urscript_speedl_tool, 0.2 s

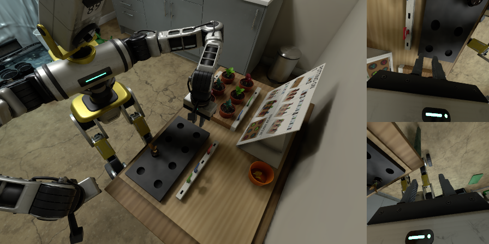R -295 574 144, -20 94 28, -81 0 -59, 54. L 57 576 423, 0 100 0, -82 0 58, 22. Base. Camera 748, 0 81 59, 100 0 0

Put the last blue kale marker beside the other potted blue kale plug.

speedl(in_tool([0.000, 0.000, 0.000, 0.00, 0.00, 0.00]), a=5) # right
rq_move(131) # right
speedl(in_tool([0.188, -0.119, 0.054, 0.00, 0.00, 0.00]), a=5) # left
rq_move(205) # left
set_base([0.000, 0.000, 0.00])
